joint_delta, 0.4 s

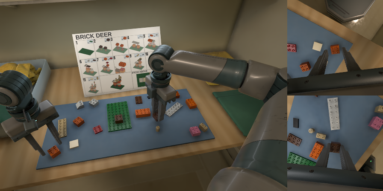R joints 86 52 -89 112 86 -89 -55, 560 -283 53, 0 0 -100, -91 -42 0, 31. L joints 95 33 -100 129 -92 82 -43, 449 110 59, 0 0 -100, -66 75 0, 48. Torso joints 588. Camera 94 -183 585, 74 -7 -67, -10 -100 -1

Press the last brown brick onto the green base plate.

R518394508432516479241469
